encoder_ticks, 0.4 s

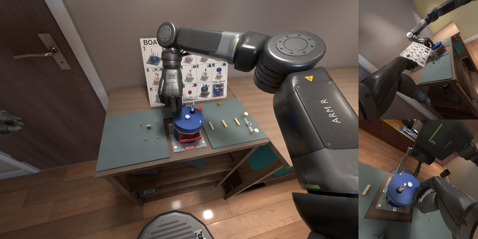R joints 116 16 -108 63 141 -107 -117, 490 -97 130, -1 -5 -100, -97 25 0, 11, tips 14 35 124, 24 61 125, 7 61 125, -10 40 61, -21 39 56. L joints 89 100 -72 109 153 -62 -68, 389 345 186, 21 -45 -86, -37 78 -50, 96, tips 15 12 123, 21 -106 124, 4 -106 125, -13 -107 122, -28 -104 102. Torso joints 183. Base. Head -13 40. Camera 156 -17 462, 63 -17 -76, -22 -97 4
3368,2232,818,2767,3653,831,713,11,14,35,124,24,61,125,7,61,125,-10,40,61,-21,39,56,3063,3183,1227,3284,3794,1345,1272,96,15,12,123,21,-106,124,4,-106,125,-13,-107,122,-28,-104,102,183,0,0,2048,1900,2503

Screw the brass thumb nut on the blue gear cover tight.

3415,2412,806,2983,3670,1177,1190,0,18,55,117,22,52,122,6,50,121,-10,40,59,-21,40,52,3063,3183,1226,3283,3795,1344,1270,96,15,12,123,21,-106,124,4,-106,125,-13,-107,122,-28,-104,102,183,0,0,2048,1898,2502
